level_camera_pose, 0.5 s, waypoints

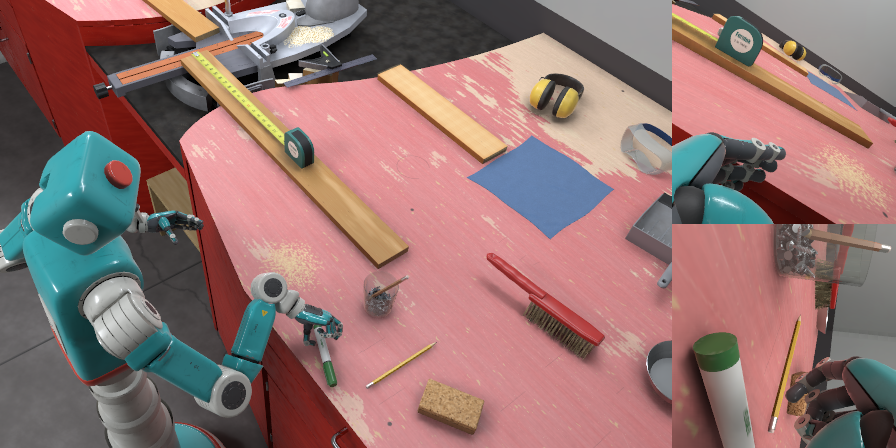R 27 1104 645, 25 79 -56, 96 -14 23, 23, tips 10 9 72, 10 53 73, 4 29 49, -7 27 43, -14 26 39. L -276 1075 895, 82 11 -57, -55 -13 -82, 63, tips 10 8 81, 14 -69 82, 3 -70 83, -8 -70 80, -19 -69 68. Camera 2052, 3 76 65, 100 -4 0
R507776411525579444596486523023t500500500i500500500m500500500r500500500l500500500 L431769474582511443445487418063t500500500i500500500m500500500r500500500l500500500

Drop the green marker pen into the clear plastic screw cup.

R507777411526579445596486525023l499500499
